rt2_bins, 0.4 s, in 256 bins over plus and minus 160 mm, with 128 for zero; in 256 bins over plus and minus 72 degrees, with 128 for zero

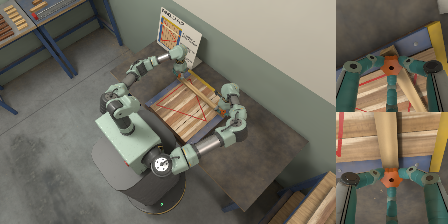R 588 -127 934, -1 0 -100, 82 -57 0, 26, tips 0 -21 145, 18 10 145, -18 11 146. L 586 277 934, -1 0 -100, 100 6 -1, 26, tips 0 21 146, 18 -11 145, -18 -10 145. Base. Camera -33 -446 2163, 26 40 -88, 76 -65 -8

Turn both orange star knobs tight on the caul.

0 128 128 128 128 128 128 235 128 128 128 128 128 128 128 128 128 128 128 128 128 128 107 235 128 128 128 128 128 128 128 128 128 128 128 128
